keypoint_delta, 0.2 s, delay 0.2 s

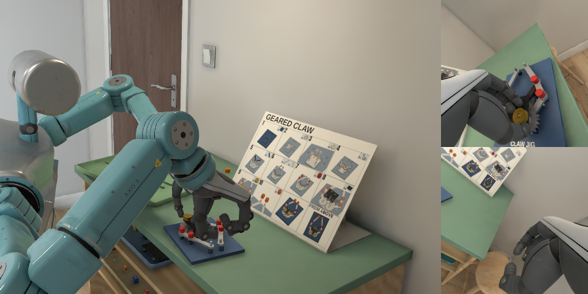R 21 367 654, 0 100 0, 90 0 44, 8, tips 18 30 107, 18 63 108, 6 43 74. L -61 519 1044, 1 100 -1, -85 1 52, 28, tips 15 -25 124, 24 -69 125, 6 -68 125. Base. Camera 574, 1 30 95, 100 -5 0

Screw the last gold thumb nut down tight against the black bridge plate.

R500500500t500499500i500500500m500500500 L500500500508500496493500505t500499500i500507500m500507500 B500500500
